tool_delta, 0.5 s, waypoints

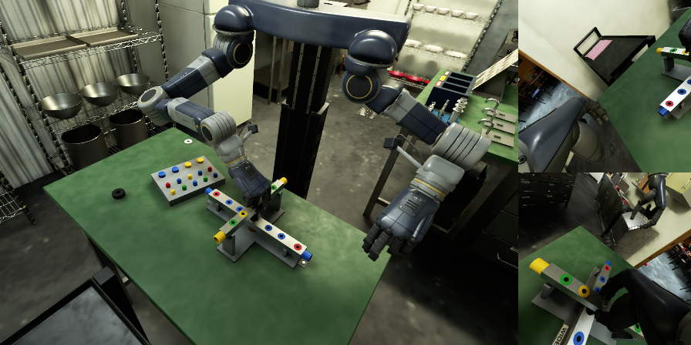R 26 566 538, 2 100 1, 78 -1 -62, 18, tips 15 29 125, 23 61 126, 6 62 125, -10 43 56, -22 41 51. L 276 468 349, -1 100 0, 75 1 66, 37, tips 15 -21 125, 23 -72 125, 6 -73 125, -10 -40 66, -21 -39 59. Base. Camera 1527, 4 64 77, 100 -6 0

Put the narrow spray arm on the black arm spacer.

R499500513500500500485t503525492i498484494m500489495r500500500l501499501 L500500500500500500500t500501500i500500500m500500500r500500500l500500500 B500500500
